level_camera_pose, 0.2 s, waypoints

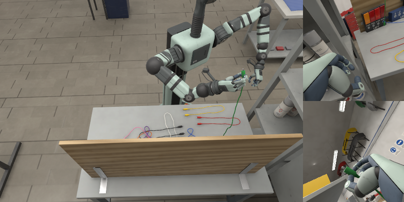R 372 601 562, 86 -44 27, 2 -50 -87, 2, tips 14 29 90, 16 49 92, 5 38 53, -9 36 47. L 681 1095 931, -41 90 -14, -28 1 96, 10, tips 14 -23 91, 14 -56 92, 5 -36 63, -8 -34 56. Base. Camera 1247, -2 81 59, 100 3 0
R593650391586456527502450413002t500500500i500500500m500500500r500500500 L670774483459590486472501596010t500500500i500500500m500500500r500500500 B500500500

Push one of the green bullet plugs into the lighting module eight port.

R593650391586456527502450413000t502509496i501491496 Lt500501500
